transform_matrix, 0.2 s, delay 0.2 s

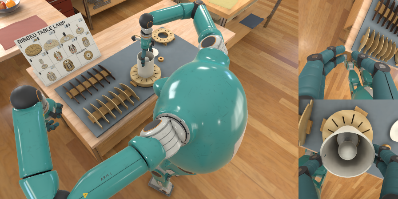R 384 -261 174, 0 -1 -100, 26 -96 1, 92, tips 0 -57 146, 12 52 147, -12 52 147. L 428 335 296, 21 -19 -96, 10 -97 22, 12, tips 0 15 146, 12 -14 147, -12 -14 147. Base. Camera -58 484 953, 28 -51 -81, -86 -51 2
right matrix: 0.965 0.264 0.005 0.384 0.264 -0.965 -0.006 -0.261 0.003 0.008 -1.000 0.174; gripper: 0.092; thumb: 0.000 -0.057 0.146; index: 0.012 0.052 0.147; middle: -0.012 0.052 0.147
left matrix: 0.972 0.102 0.214 0.428 0.144 -0.970 -0.194 0.335 0.188 0.219 -0.958 0.296; gripper: 0.012; thumb: 0.000 0.015 0.146; index: 0.012 -0.014 0.147; middle: -0.012 -0.014 0.147
base: 0.000 0.000 0.000

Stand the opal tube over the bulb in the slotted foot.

right matrix: 0.965 0.264 0.005 0.384 0.264 -0.965 -0.006 -0.261 0.004 0.007 -1.000 0.172; gripper: 0.078; thumb: 0.000 -0.042 0.147; index: 0.012 0.040 0.147; middle: -0.012 0.040 0.147
left matrix: 0.979 0.091 0.184 0.431 0.129 -0.970 -0.208 0.324 0.160 0.227 -0.961 0.287; thumb: 0.000 0.015 0.145
